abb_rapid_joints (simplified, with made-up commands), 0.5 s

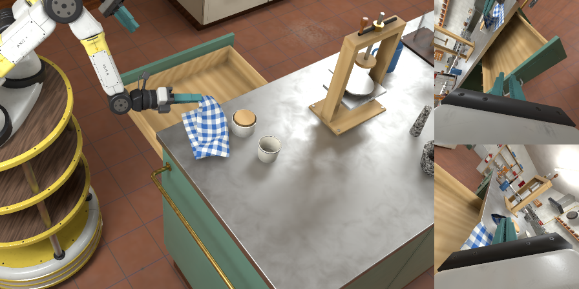R joints -52 60 -32 119 3 -68 -43, 702 156 949, 89 43 -15, 32 -36 87, 3. L joints 32 46 -60 121 -97 -97 -56, 374 488 930, 77 -36 -53, -60 -9 -80, 16. Camera 933 -1034 2163, -8 64 -77, 98 19 6
T_ROB_R: MoveAbsJ [-52.0,59.9,-32.4,118.5,3.4,-68.3,-42.7], v10, fine, tool0;
T_ROB_R: g_MoveTo 2.5;
T_ROB_L: MoveAbsJ [32.1,45.9,-59.9,120.9,-96.8,-96.7,-56.3], v10, fine, tool0;
T_ROB_L: g_MoveTo 15.9;

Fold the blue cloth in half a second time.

T_ROB_R: MoveAbsJ [-64.5,69.5,-34.7,118.8,23.9,-62.2,-62.0], v150, fine, tool0;
T_ROB_R: g_MoveTo 0.0;
